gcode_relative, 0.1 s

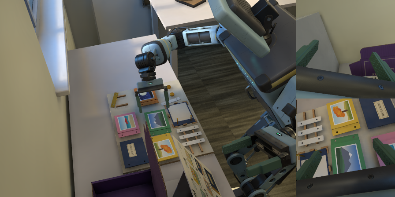R 502 -133 891, 3 67 -74, 100 -4 1, 110. L 430 464 1247, 99 7 -8, 3 -90 -44, 110. Base. Camera 693 872 1855, -12 -74 -66, -97 23 -8

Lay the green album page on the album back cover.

T1 G91 G1 X-0.2 Y-0.2 Z-0.4 A-0.2 B0.0 C0.0 S110.0
